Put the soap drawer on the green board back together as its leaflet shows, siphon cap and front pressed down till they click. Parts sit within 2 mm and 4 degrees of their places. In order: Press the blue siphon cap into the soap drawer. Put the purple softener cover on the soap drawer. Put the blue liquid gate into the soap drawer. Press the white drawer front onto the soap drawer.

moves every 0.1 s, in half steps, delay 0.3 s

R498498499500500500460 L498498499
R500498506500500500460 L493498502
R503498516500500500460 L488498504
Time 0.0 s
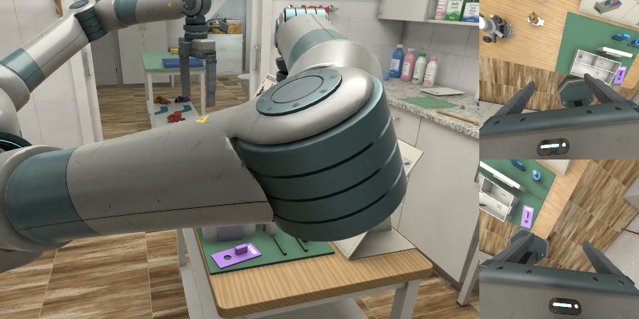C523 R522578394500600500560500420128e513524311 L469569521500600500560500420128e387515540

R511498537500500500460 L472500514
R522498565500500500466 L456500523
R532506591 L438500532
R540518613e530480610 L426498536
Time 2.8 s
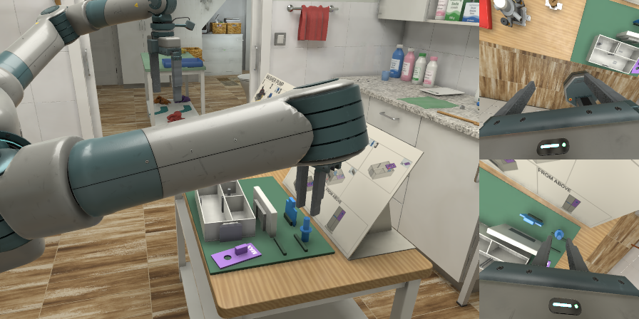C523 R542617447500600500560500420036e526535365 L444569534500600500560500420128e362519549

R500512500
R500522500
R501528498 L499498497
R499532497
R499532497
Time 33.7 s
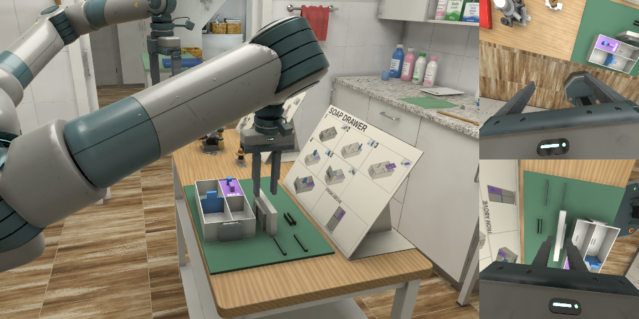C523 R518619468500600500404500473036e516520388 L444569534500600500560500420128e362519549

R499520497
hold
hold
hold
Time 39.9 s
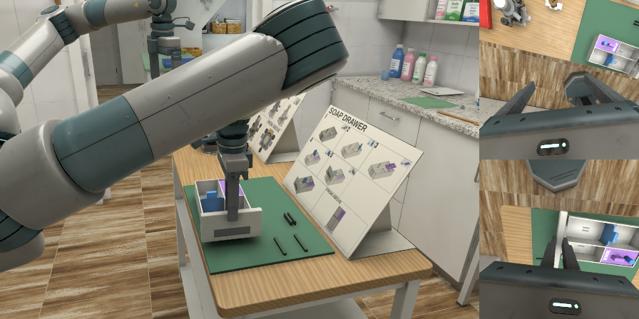C523 R496621443500600500479500598016e517513371 L444569534500600500560500420128e362519549

R499514497e509524503
R499516497e514532503
R499520497e514534503
Re511530504
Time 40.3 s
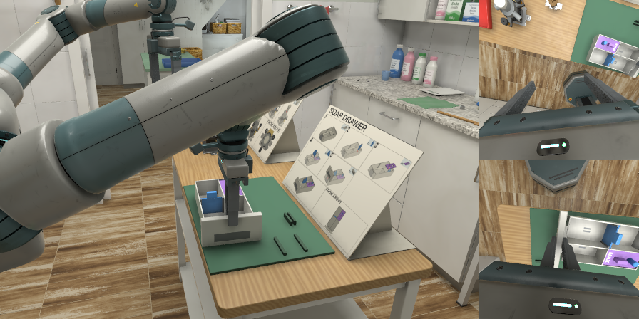C523 R496624443500600500479500598016e518515372 L444568534500600500560500420128e362519549

hold
R499512497
R499504497
R499496497
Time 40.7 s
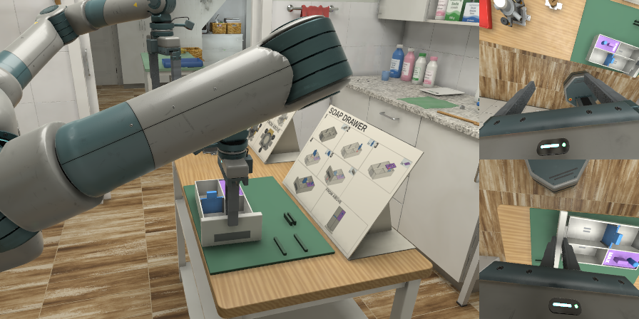C523 R496624443500600500479500598016e520519371 L444568533500600500560500420128e362519549

R499490497
R499488497
hold
R498492499
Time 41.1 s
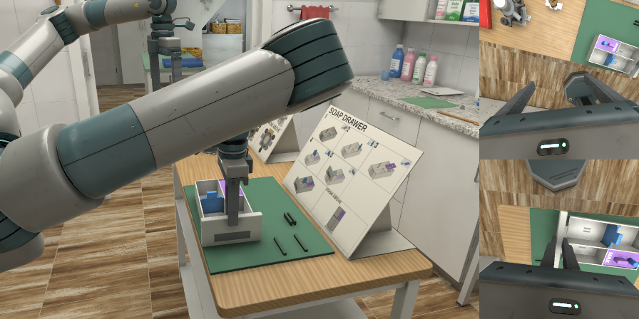C523 R496624443500600500479500598016e520519370 L444569534500600500560500420128e362519549

hold
hold
R498502499
R498506499
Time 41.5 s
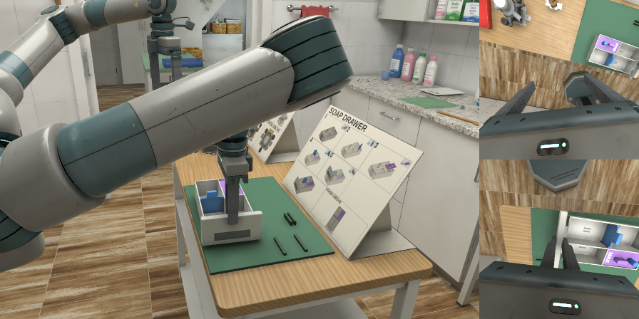C523 R496623443500600499479501598016e519518371 L444568534500600500560500420128e362519549

hold
hold
hold
hold
hold
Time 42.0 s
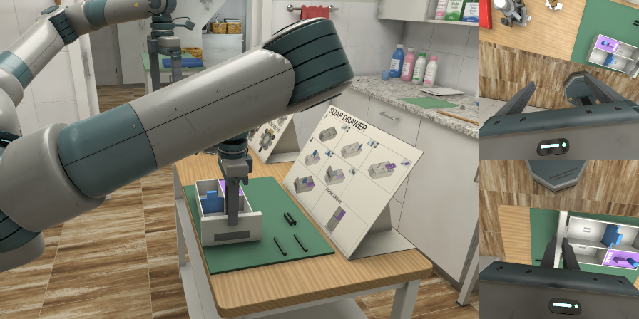C523 R496624443500600500479500598016e520519370 L444568534500600500560500420128e362519549

hold
R500500500
hold
hold
R500500500500500500535
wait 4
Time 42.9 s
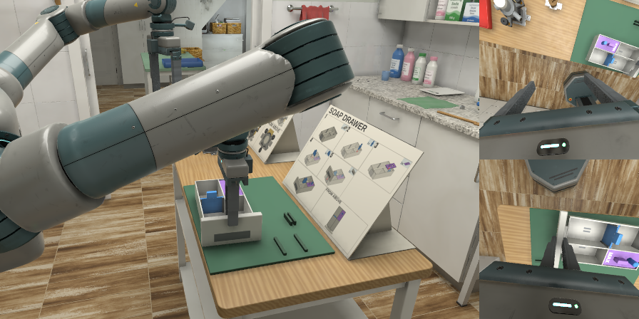C523 R496624444500600500479500598024e520519370 L444568534500600500560500420128e362519549

R499492497
R499484497
R499464497
R499446497
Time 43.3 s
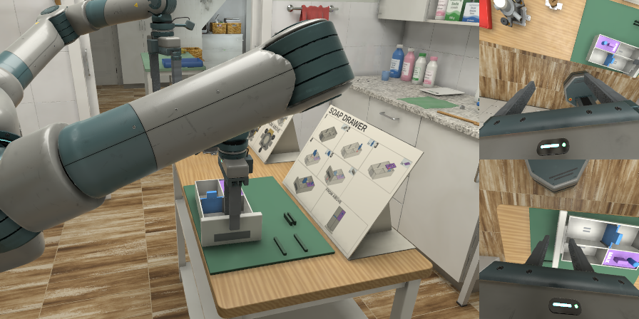C523 R496624444500600500479500598051e520519371 L444569534500600500560500420128e362519549

R499428497
R499420497e484462484
R499414497e480458485
R499416497
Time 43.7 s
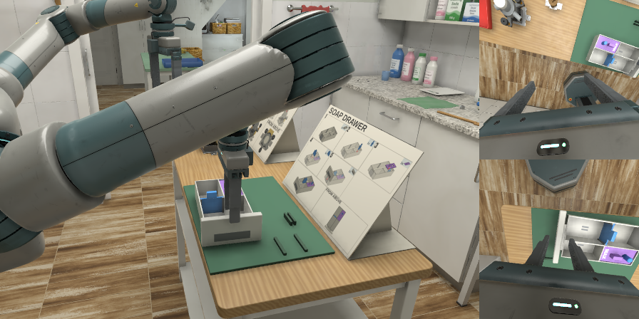C523 R496616444500600500479500598051e518515368 L444569534500600500560500420128e362519549

R499426497
R501438498
R498458499
R499476497
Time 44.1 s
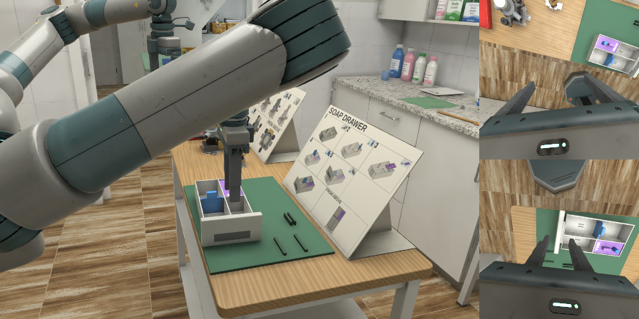C523 R496603444500600501479500598051e516509365 L444569534500600500560500420128e362519549

hold
hold
hold
hold
